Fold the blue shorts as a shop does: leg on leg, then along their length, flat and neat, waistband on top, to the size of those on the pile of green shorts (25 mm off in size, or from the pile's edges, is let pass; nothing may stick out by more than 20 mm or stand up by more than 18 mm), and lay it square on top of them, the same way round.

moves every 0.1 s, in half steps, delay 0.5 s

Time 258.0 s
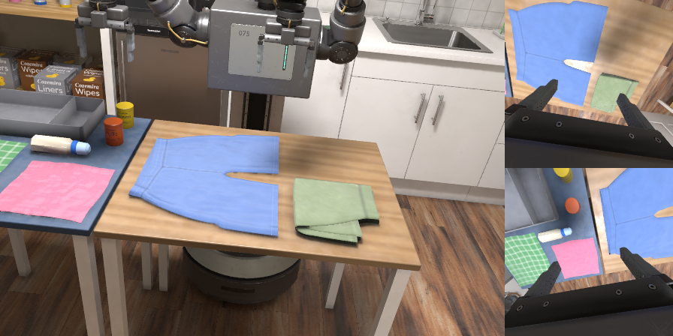C532 R419602536500600500600500494110e408535598 L532602535500600500600500494110e579520588

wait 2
R498498502
R493494505498502500500
R487490508496504501500
R481486512494506499500
R476482515494508499500
R470480518492510499500e485494540
R466478520490510499500e484494546
R463476527490510499500e476498551
R460476531488512498500e473502556
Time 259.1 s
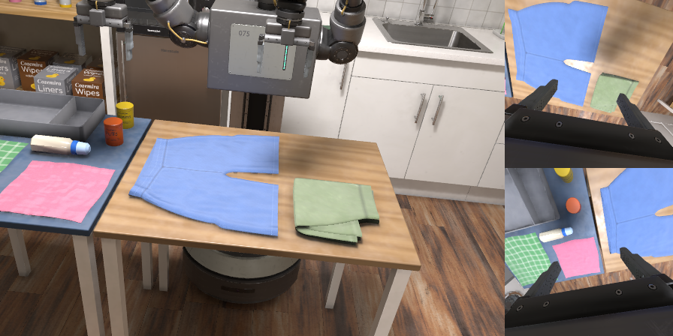C532 R418601537500600498600500492110e406534601 L532603535500600500600500494110e579520588

R458476534487514496500e472506562
R456478536485514496500e470510566
R456480538485514496500e468514569
R457484542485514494500e465520571
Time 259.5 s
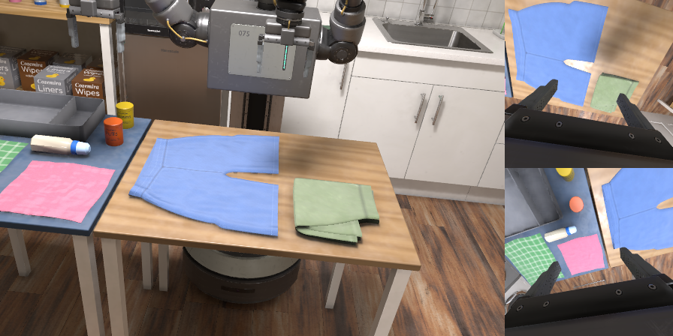C532 R411597541501600492599498485110e402534610 L532603535500600500600500494110e579520588

R457486544485514492500e465526573
R459492543485514490500e463534573
R461498541482514488500e463542571
R465504539482512488500e463550571
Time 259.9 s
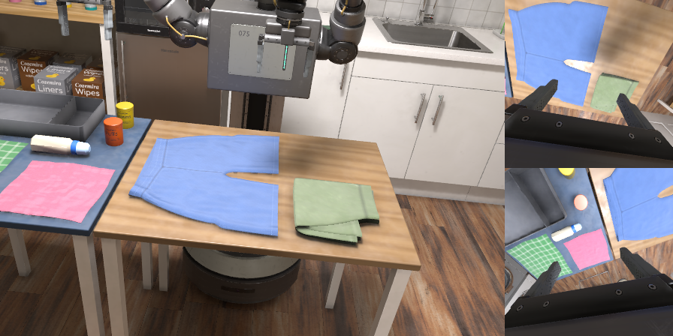C532 R402592548502598482597493476110e395536624 L532602535500600500600500494110e579520588

R470510536484510486500e462558563
R474518534484508486500e461566557
R479528527484504484500e460574549
R486542518486498484500e461580539
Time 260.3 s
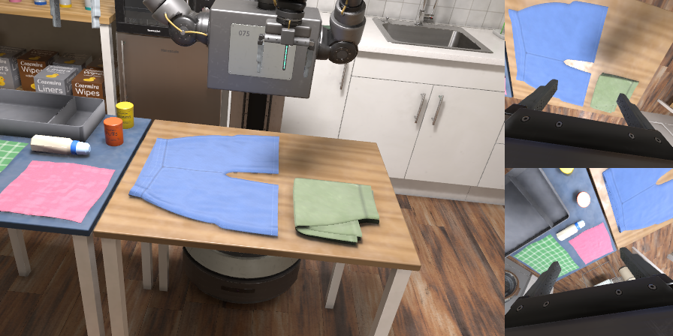C532 R393590557506595470593484467110e387543640 L532602535500600500600500494110e579520588

R495554509488492481500e459588525
R506566499490486481500e459596511
R519572490492480483500e461598495
R534576480492474483500e465596478
